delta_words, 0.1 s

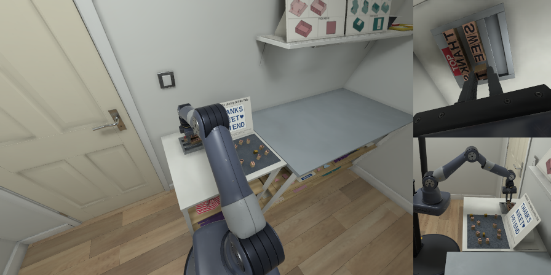R -119 630 626, -3 100 8, 39 8 -92, 21. Base. Camera 702, 0 70 71, 100 0 0

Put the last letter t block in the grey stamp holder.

R right 1 down 14 close 21 B500500500
